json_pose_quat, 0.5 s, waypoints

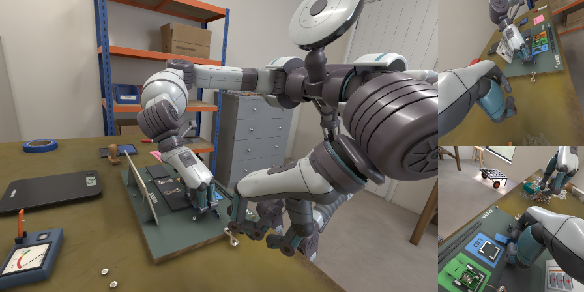R 678 104 24, -17 -3 -98, -15 99 -1, 4, tips 24 40 134, 27 73 136, 9 54 93. L 694 340 106, 0 0 -100, -50 87 0, 3, tips 24 -42 133, 27 -76 136, 9 -54 93. Base. Camera 918 526 357, -53 -79 -31, -84 53 9
{"right": {"position": [0.678, 0.104, 0.024], "rotation": [0.086, 0.073, -0.994, 0.009], "gripper": 0.004, "thumb": [0.024, 0.040, 0.134], "index": [0.027, 0.073, 0.136], "middle": [0.009, 0.054, 0.093]}, "left": {"position": [0.694, 0.340, 0.106], "rotation": [0.000, 0.257, -0.967, 0.001], "gripper": 0.003, "thumb": [0.024, -0.042, 0.133], "index": [0.027, -0.076, 0.136], "middle": [0.009, -0.054, 0.093]}, "base": [0.000, 0.000, 0.000]}

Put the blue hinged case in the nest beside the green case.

{"right": {"gripper": 0.000, "thumb": [0.025, 0.046, 0.131], "index": [0.028, 0.067, 0.133], "middle": [0.009, 0.054, 0.085]}, "left": {"rotation": [0.001, 0.257, -0.966, 0.002], "index": [0.026, -0.076, 0.136]}}
